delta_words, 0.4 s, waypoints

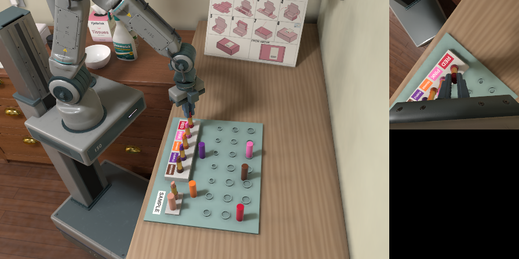R -71 817 859, 0 100 0, 81 0 59, 11. Camera 912, -5 72 69, 100 6 0

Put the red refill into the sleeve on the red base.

R down 3 tipaway 0 close 1
